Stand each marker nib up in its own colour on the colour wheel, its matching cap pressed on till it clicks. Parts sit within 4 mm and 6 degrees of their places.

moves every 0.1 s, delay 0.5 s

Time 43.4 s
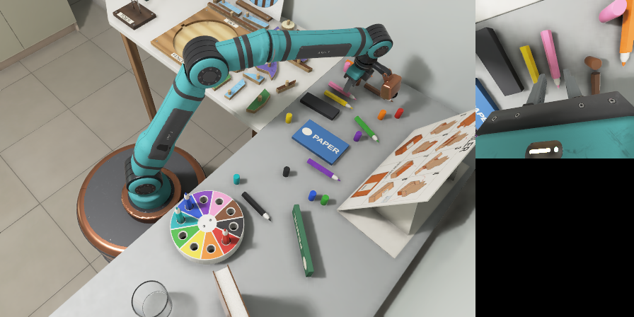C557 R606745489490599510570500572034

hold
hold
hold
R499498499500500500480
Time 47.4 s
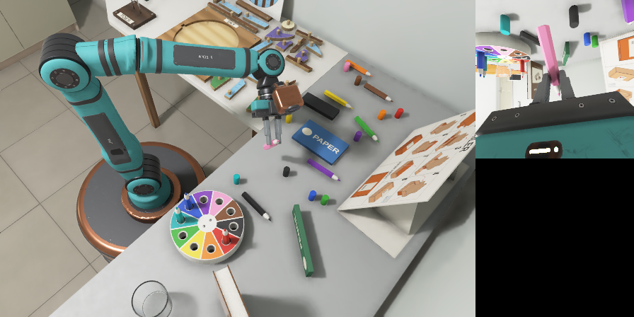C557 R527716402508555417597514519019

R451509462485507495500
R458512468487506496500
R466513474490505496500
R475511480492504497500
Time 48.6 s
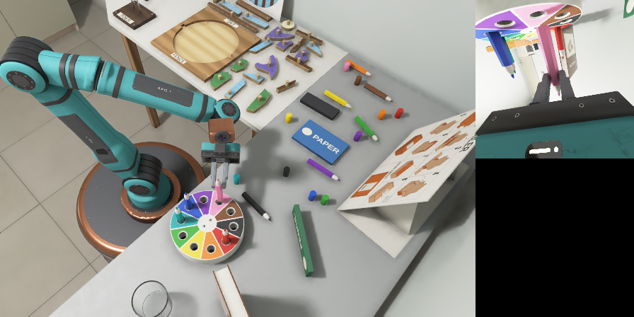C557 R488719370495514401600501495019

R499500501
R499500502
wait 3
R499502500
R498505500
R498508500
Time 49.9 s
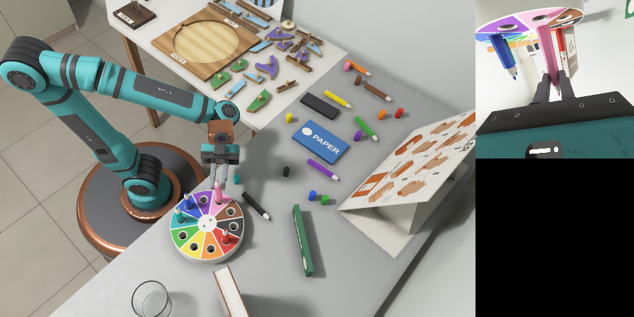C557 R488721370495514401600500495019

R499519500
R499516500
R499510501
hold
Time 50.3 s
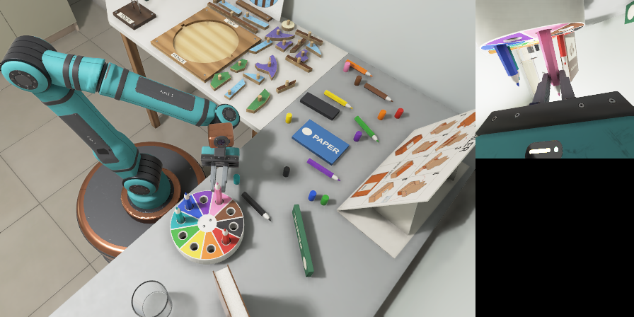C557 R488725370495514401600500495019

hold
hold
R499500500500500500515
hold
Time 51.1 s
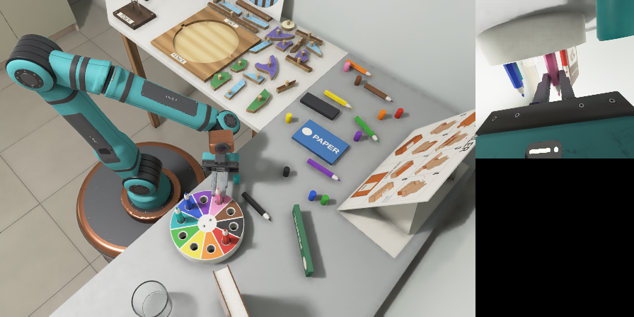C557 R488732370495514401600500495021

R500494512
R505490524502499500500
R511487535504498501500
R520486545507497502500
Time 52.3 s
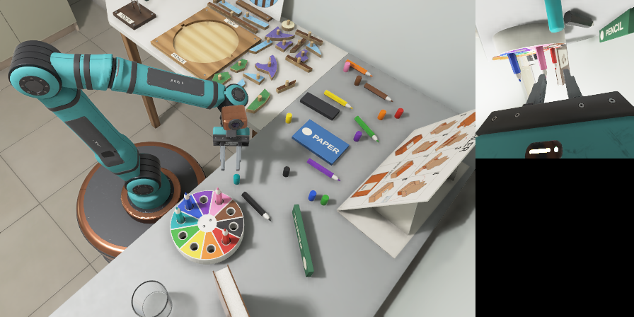C557 R500727393499529404600505501034

R549502555518493507500
R549503554518494506500
R549503554518494506500
R549503554518493506500
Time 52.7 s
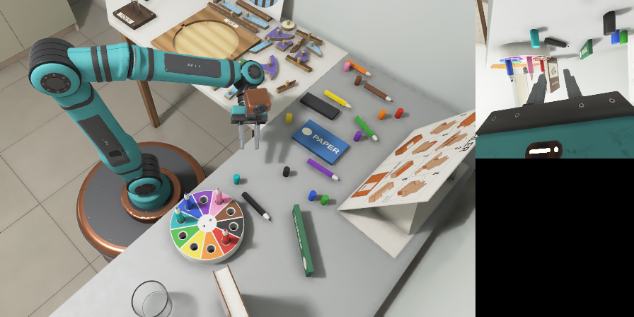C557 R513726410502544410599511508034

R550504554518493506500
R550504554519493506500
R550504554519493507500
R550504553519493507500
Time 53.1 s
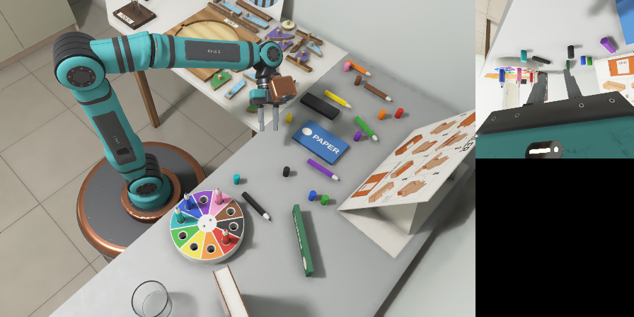C557 R529727428504561421597516518034

R550504553518493506500
R550504553519493506500
R550504553519493506500
R550504553519493506500
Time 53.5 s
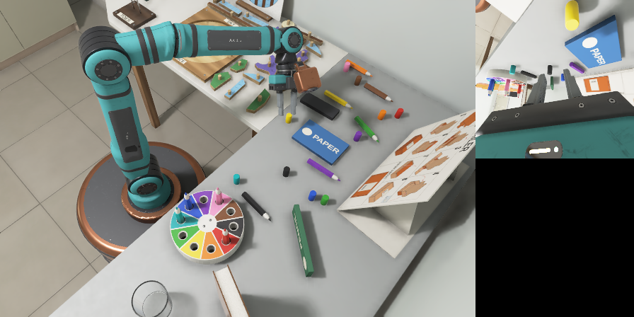C557 R545729446504576435594519528034

R550505553519493506500
R550505552519494506500
R551505551519494507500
R551506550519493507500
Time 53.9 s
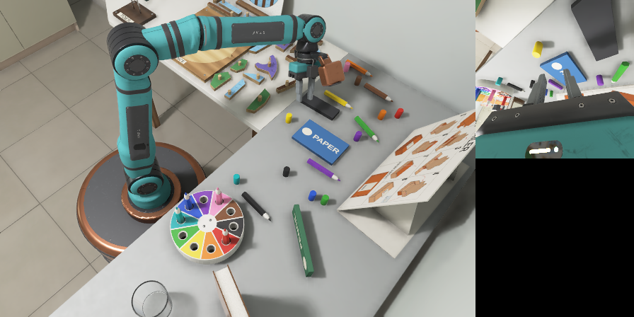C557 R561730463502588452590520540034

R552506550519493507500
R552507550519493506500
R553508549519493506500
R553509547519493506500
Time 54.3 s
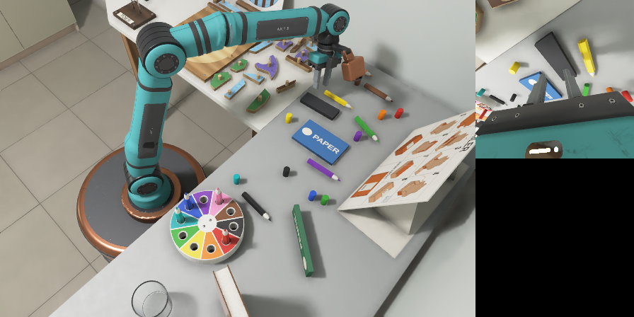C557 R578732481497596472585517550034

R553511545519493506500
R550511540517494506500
R546511535516495506500
R538510527513496504500
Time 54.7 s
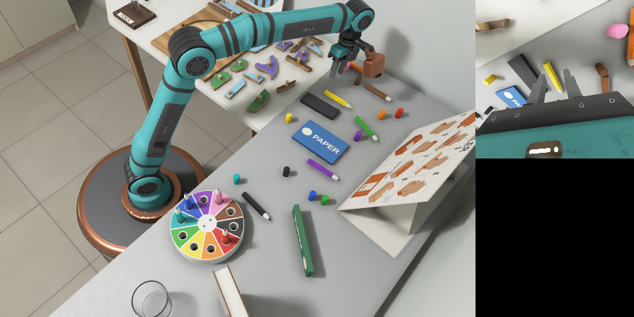C557 R595735498491599491579513560034

R530509520511496503500
R521506513508497502500
R514503508
R507501504503500501500
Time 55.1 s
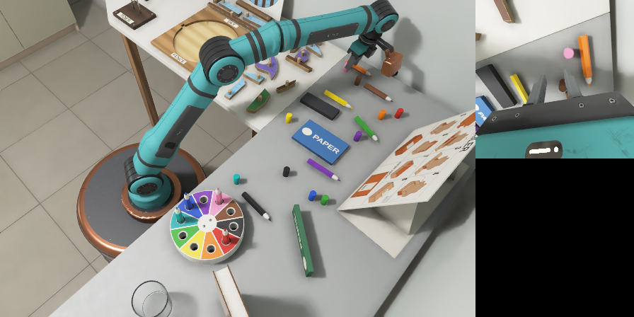C557 R612738513483598510574506568034

R502499502
hold
hold
R499506500500500500511
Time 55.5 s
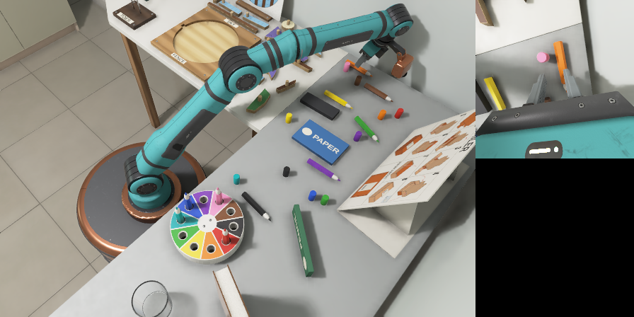C557 R622742520479595521570500571034

R499514500
R499522499
R499524499
R499520499
R499515500
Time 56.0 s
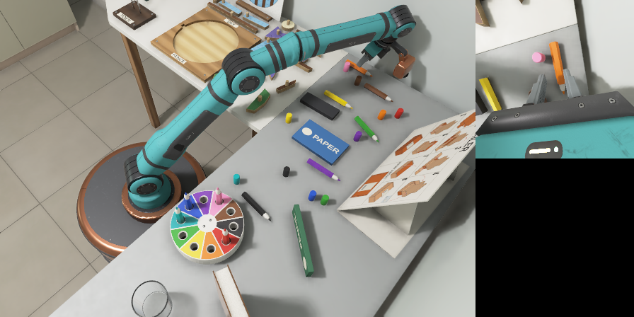C557 R623742520478595522571500571034

R499508500
hold
hold
hold
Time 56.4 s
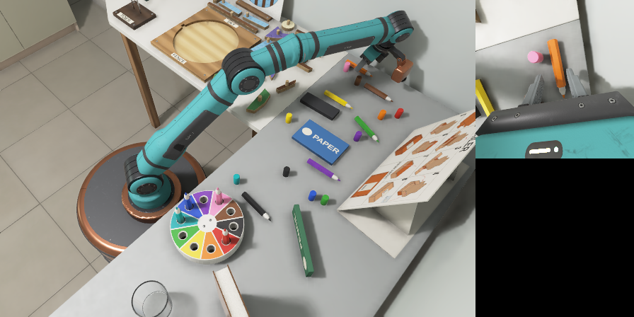C557 R623748520478595522570500571045

hold
hold
R499498499
R498497499
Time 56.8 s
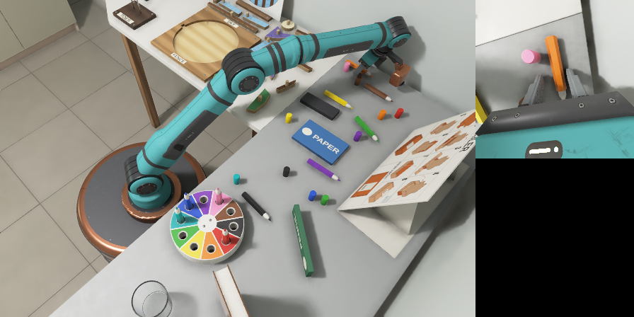C557 R623753520478595522571500571045

hold
hold
R499498499
hold
hold
R499498499500500500469
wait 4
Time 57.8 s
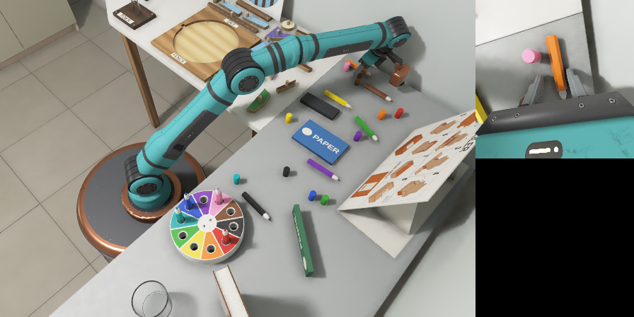C557 R623752520478595522571500571045

hold
R498498500500500500493
R498498500500500500504
hold
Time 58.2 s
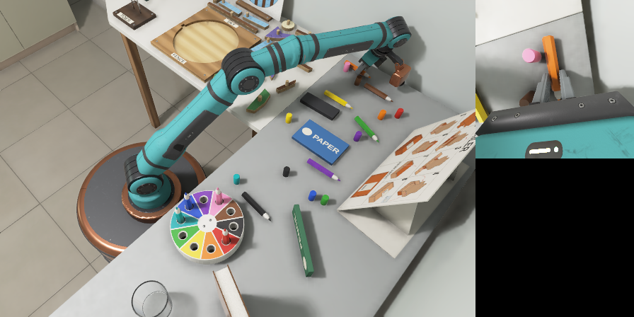C557 R623752520478595522571500571019

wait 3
R499493500
R499485499
R499472498501500498500
R497460496502500497500
R493453489502499494500
R486452481502498492500
R478457469501496489500
R470464459501495487500
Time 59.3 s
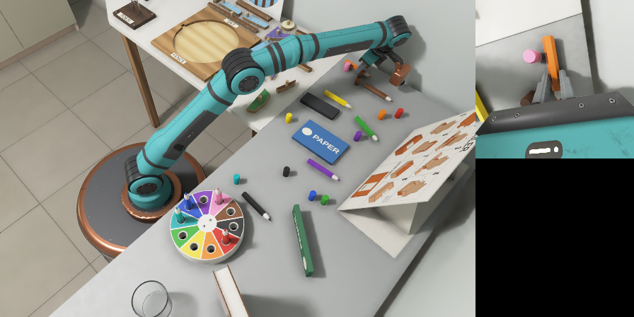C557 R623751520478595522571500571019

R464472450500494486500
R461480446500494485500
R459487444499493485500
R458491443498493485500
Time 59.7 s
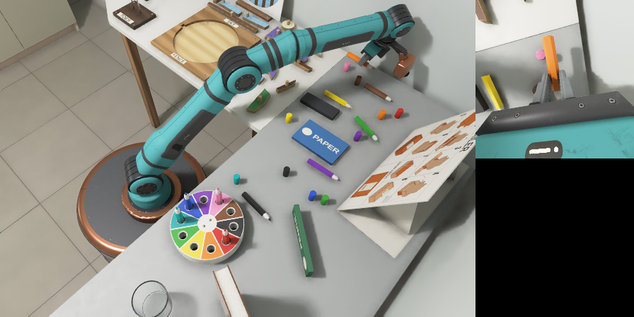C557 R622738517483596523570495572019

R458493443498493486500
R457494443498493486500
R457495443498493487500
R457495443498493487500
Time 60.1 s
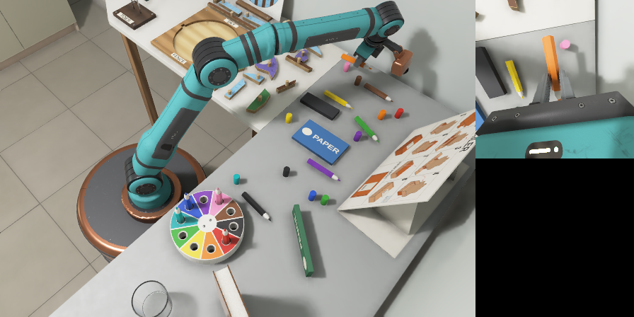C557 R612728503496597524564484576019

R458495443497494487500
R458496443497494487500
R458496443497494487500
R457495443497493487500
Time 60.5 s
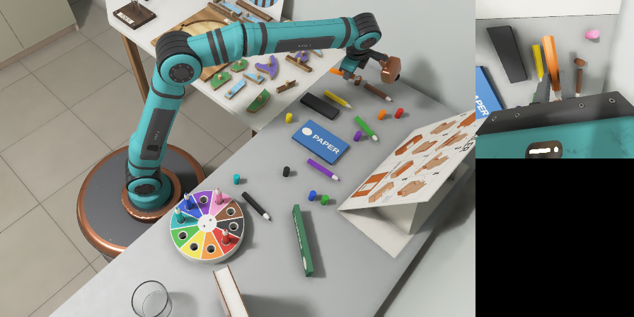C557 R598726484510597523554476581019

R457494443497494487500
R457494443497494488500
R457494443497495488500
R458493443497495488500
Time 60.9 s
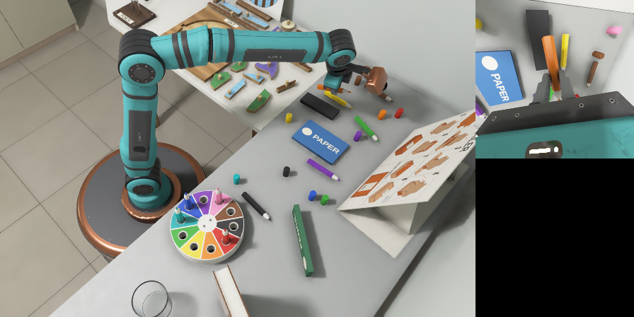C557 R583725463524595522542470585019

R457492444497495488500
R457491444496495488500
R457491444496495489500
R457491444496496489500
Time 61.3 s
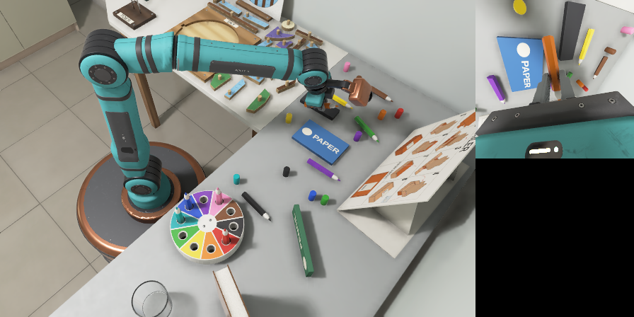C557 R571723447535591521532467589019

R456491444496497490500
R455490445495497490500
R455489445495497489500
R455488446495498489500
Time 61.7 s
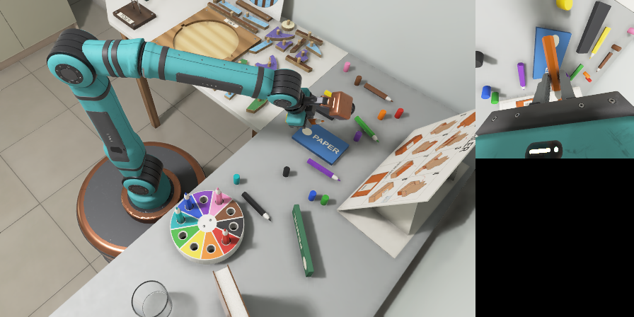C557 R556721426547586521521466592019

R455489446495498490500
R455489446494498490500
R455490446494498490500
R454490446494498490500
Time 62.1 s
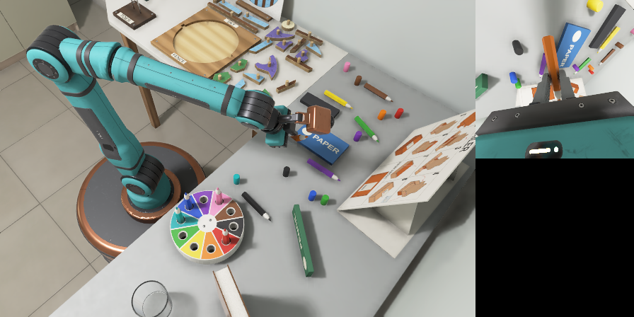C557 R543719409555581520514467594019

R453491447494499490500
R453492447494499489500
R453493448494498489500
R452496449494498489500
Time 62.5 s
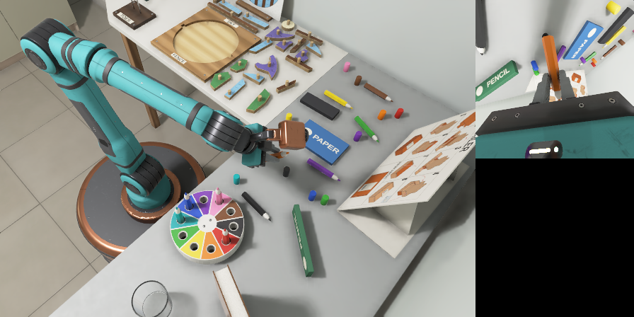C557 R529715391565574518507471596019

R451499450494498488500
R450502451494498487500
R450507451494497486500
R453512451493496485500
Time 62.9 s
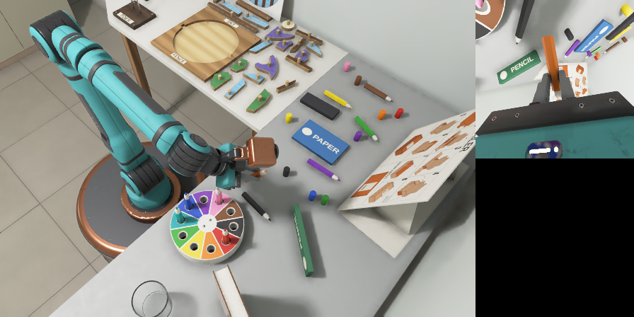C557 R514712374573567514502477597019

R462517453493496484500
R472521457493496484500
R484522465494497486500
R493520473495498488500
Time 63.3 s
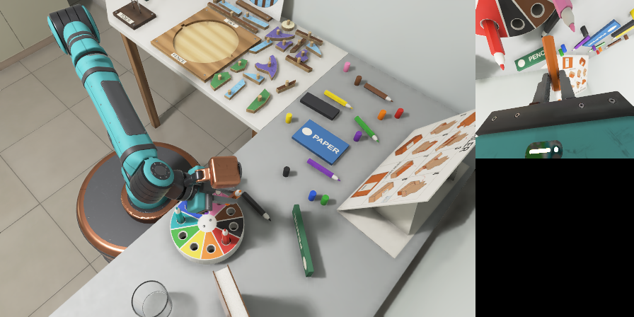C557 R498712357582557512497484599019

R499515482496499491500
R501510489497499494500
R501505494
R500502498
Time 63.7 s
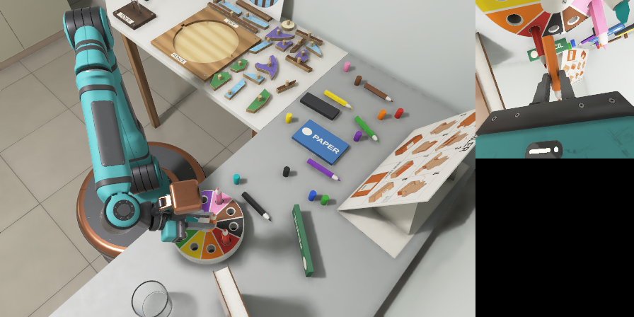C557 R485717342590542512490493599019

hold
hold
hold
hold
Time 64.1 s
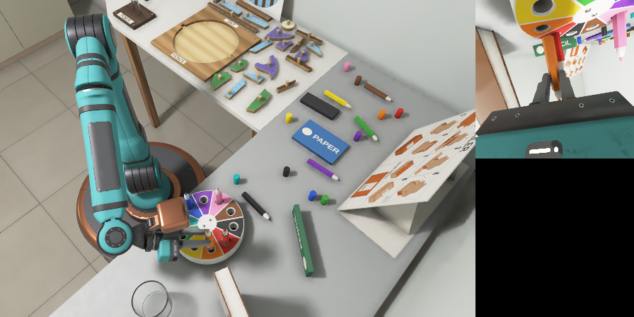C557 R483723334594532512488499599019

R500499502
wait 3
R499502502
R499505502499500499500
R499508502
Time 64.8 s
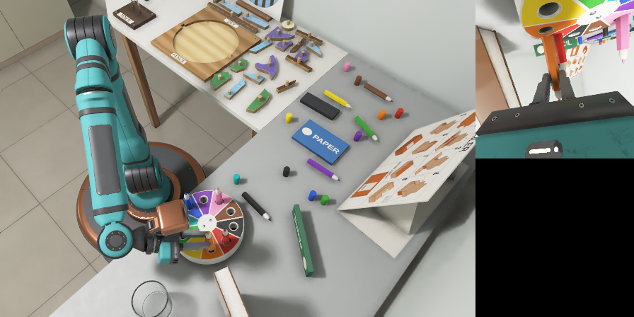C557 R484724333594531512487500599019

R499510501
R499512501
R499513501
R500517501
R500518501
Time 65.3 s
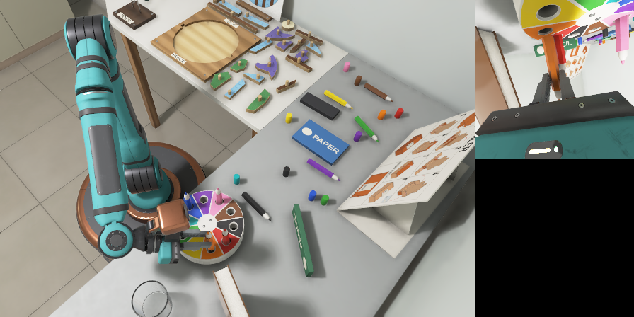C557 R484725334594531512487501599019

R500518501
R500517501
R500511501
hold
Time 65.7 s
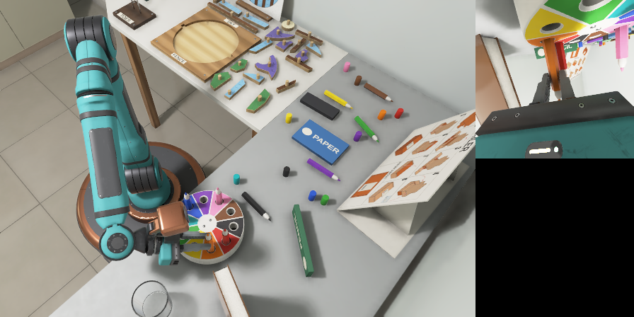C557 R483728334595530512487501599019

hold
R500502501500500501500
hold
hold
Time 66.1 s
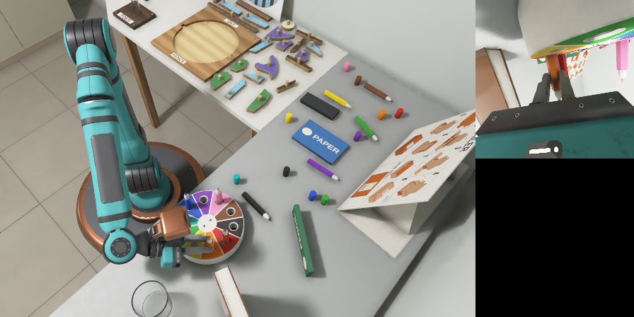C557 R484734334594531512487501599019

R499499501500500500500
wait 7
R499499501500500500514
hold
hold
hold
R499498501
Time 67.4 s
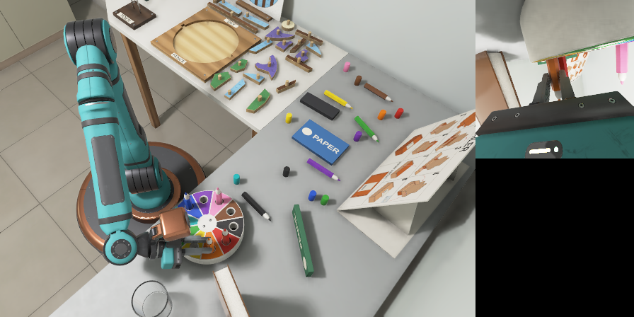C557 R483735334595530512487501599019

R495498500
R488496500500501501500
R479491501500501503500
R472484503501502504500
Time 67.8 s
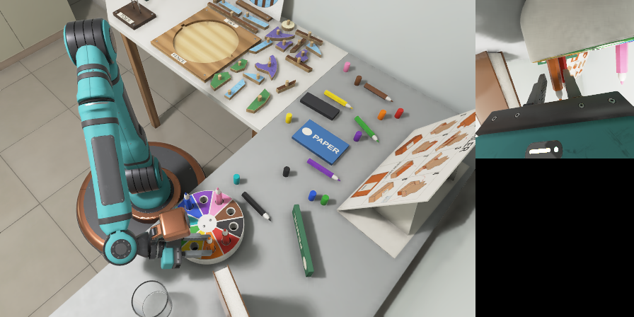C557 R483735334595530512487501599033

R474476510503503507500
R481470518505505510500
R495466528506506514500
R508465535507507516500
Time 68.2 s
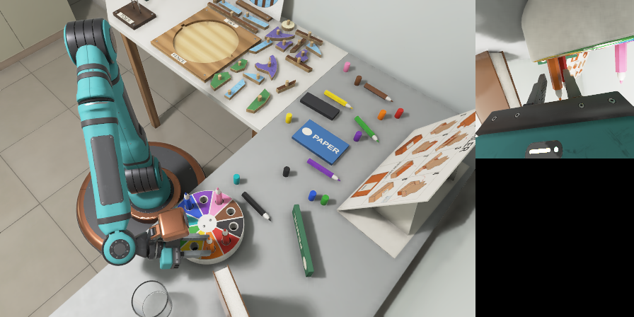C557 R482735334595530512487501599033

R523469542507507518500
R533473545507507518500
R539480545507507517500
R541486543506506515500
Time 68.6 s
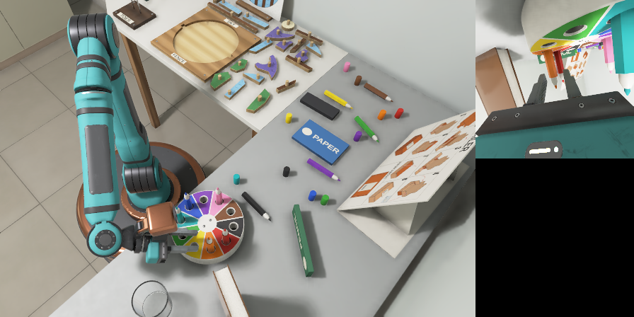C557 R474729336593536510491497600033

R542492542506505514500
R542496542505505513500
R543500543505504513500
R544503544505504512500
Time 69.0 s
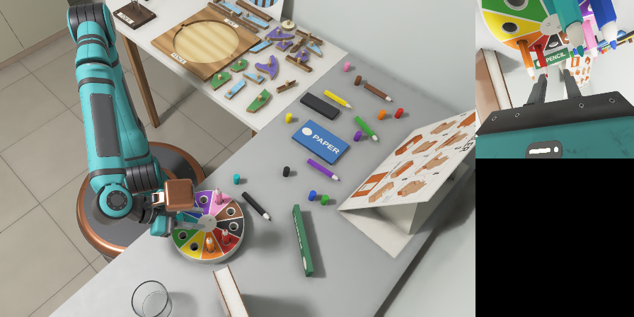C557 R481718350583556506501487599033

R545505545505503512500
R546508546505503511500
R547510547505503512500
R548511548505503512500
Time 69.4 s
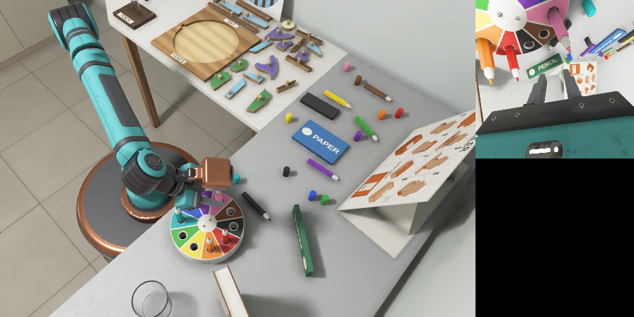C557 R493716362574567506509482598033

R548512549504504512500
R548513550504504512500
R548513551504504512500
R548513551504505512500
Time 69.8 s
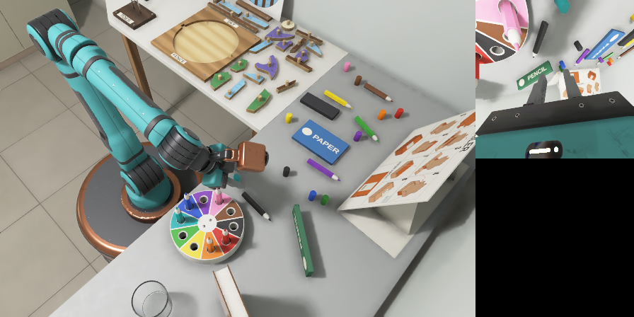C557 R508717377563577506517479596033

R547513551504505512500
R546513552504505512500
R546514552503505512500
R546513552503506512500
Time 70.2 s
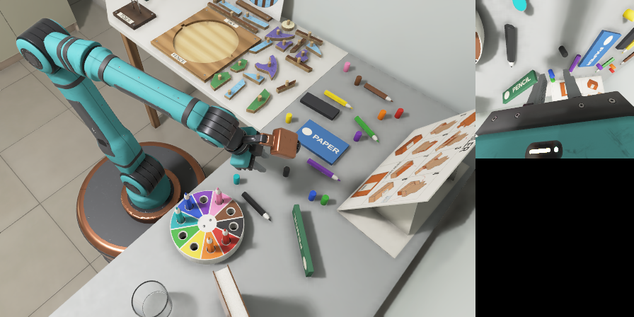C557 R524721392552585507524477594033

R546513552503506512500
R545513552503507513500
R544512552503507513500
R544512552502507513500
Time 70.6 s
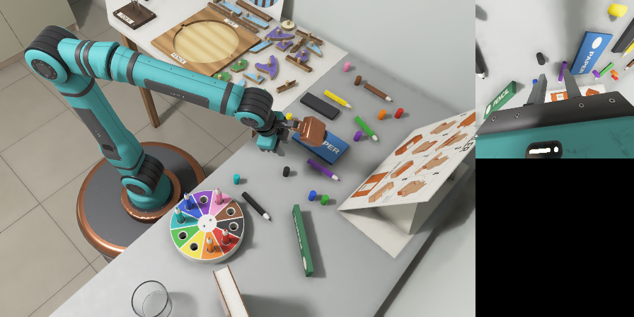C557 R539725409540591508533477592033

R544512552502507512500
R544512552502507512500
R544511552503507512500
R544511552503507512500
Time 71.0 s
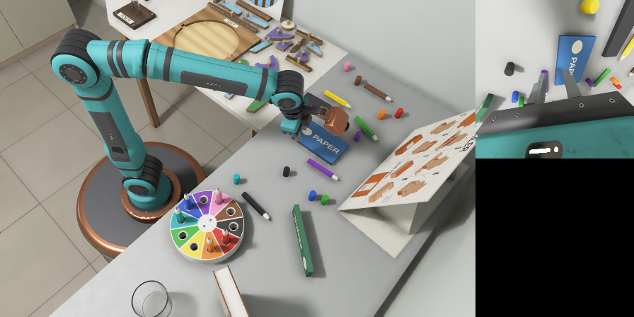C557 R557730428526596508544481588033

R544511551503507512500
R543511551502507512500
R541510549502506512500
R538509546502506511500
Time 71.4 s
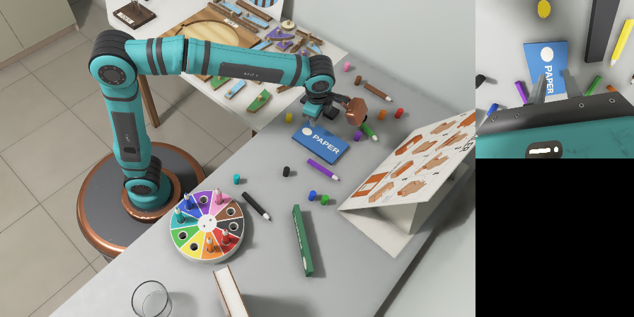C557 R570734443514599508553486584033

R532508539502505509500
R526506532502504507500
R519504524502503506500
R513502516501503504500
